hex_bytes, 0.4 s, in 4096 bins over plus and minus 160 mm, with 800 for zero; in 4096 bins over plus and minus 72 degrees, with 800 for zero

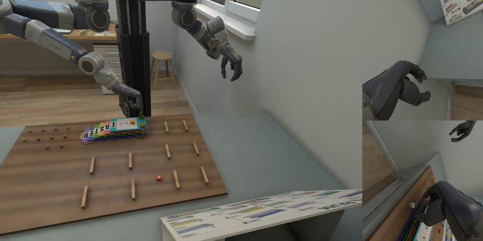R -153 459 599, 18 88 -43, 92 1 38, 16, tips 15 26 124, 15 70 126, 6 43 74, -10 40 66, -22 39 60. L 258 366 825, 8 99 -8, -73 11 67, 30, tips 15 -24 125, 24 -69 125, 6 -69 126, -10 -40 66, -21 -39 60. Base. Camera 1311, 5 62 79, 100 -8 0

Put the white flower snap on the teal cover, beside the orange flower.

8638128B47F67FA805D4F800800800800800800800800800800800800800800800800800800800800800AFD800800800800800800800800800800800800800800800800800800
